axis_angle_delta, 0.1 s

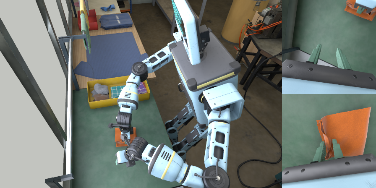R 490 155 33, 1 8 -100, -8 -99 -8, 22. L 528 337 163, 34 -16 -93, -94 -13 -32, 44. Base. Camera 522 714 1086, -14 -65 -75, -98 19 2

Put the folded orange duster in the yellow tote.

right position: -0.2 1.3 -0.1; rotation: 1.00 -0.05 0.00 3.5
left position: 0.0 0.0 0.0
base: 0.0 0.0 0.0
